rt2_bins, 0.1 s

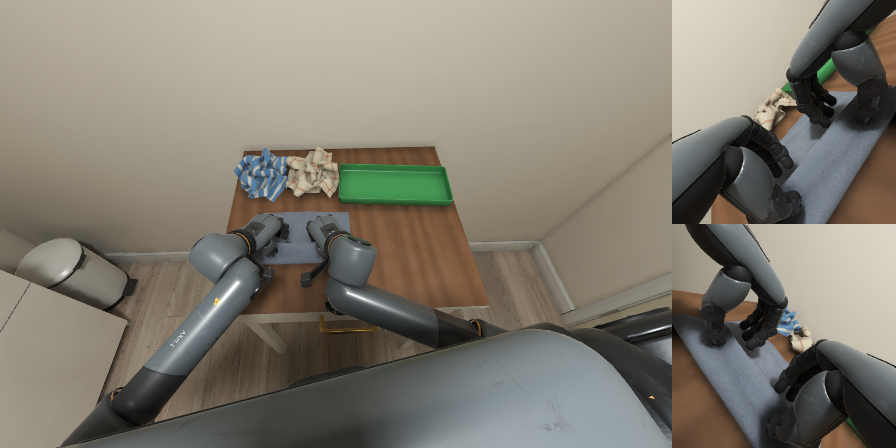R 456 -50 839, 20 4 -98, 96 18 21, 26, tips 17 26 123, 25 68 125, 6 68 125, -14 68 121. L 485 53 839, 17 -10 -98, -82 53 -20, 26, tips 17 -25 123, 25 -68 125, 6 -68 125, -14 -68 121. Base. Head -13 56. Camera 119 -16 1438, 54 -12 -83, -22 -98 0

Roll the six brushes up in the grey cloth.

0 129 128 129 128 128 128 186 128 128 128 128 128 128 128 128 128 128 128 128 129 128 129 128 128 128 185 128 128 128 128 128 128 128 128 128 128 128 128 128 128 128 128 128
